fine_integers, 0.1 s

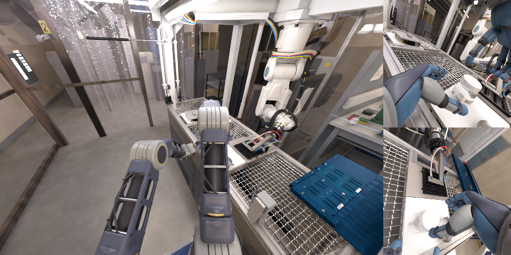R 640 -490 153, 0 0 -100, -71 -71 0, 68, tips 13 -1 104, 18 80 106, 3 79 105, -10 80 102. L 666 -428 83, -41 -87 -26, -91 42 0, 81, tips 13 9 103, 18 -88 104, 3 -89 105, -11 -89 102. Camera 143 -38 659, 75 -35 -56, -42 -91 0
63984,-49039,15335,-29025,12017,-48,6762,1268,-83,10445,1766,7954,10577,341,7925,10524,-1045,8003,10219,66581,-42831,8336,10216,-16132,7875,8060,1266,917,10336,1774,-8792,10430,333,-8865,10524,-1054,-8910,10212

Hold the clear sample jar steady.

63985,-49036,15338,-29025,12016,-46,6782,1283,-115,10441,1762,7973,10574,339,7944,10524,-1049,7984,10221,65528,-45427,6910,10241,-16126,7879,8060,1259,926,10333,1776,-8797,10428,332,-8846,10526,-1057,-8914,10208
